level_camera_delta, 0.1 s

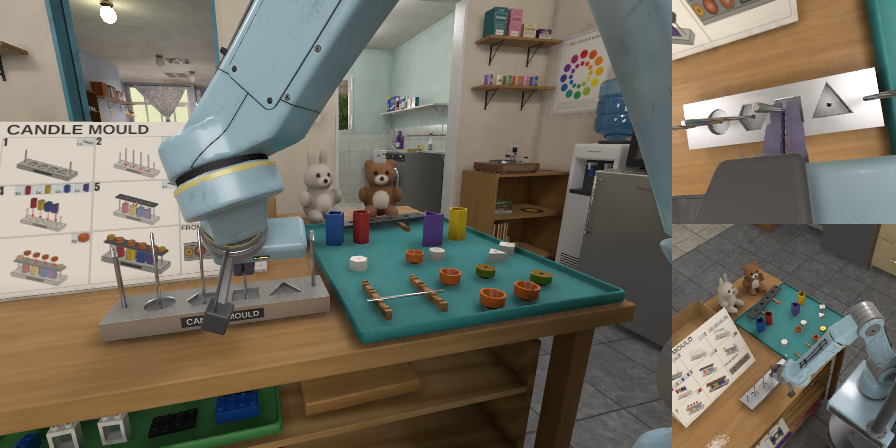R -126 164 407, -17 71 68, 97 0 24, 3. Base. Camera 232, 0 25 97, 100 1 0

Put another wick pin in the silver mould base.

R500506500500500500497 B500500500
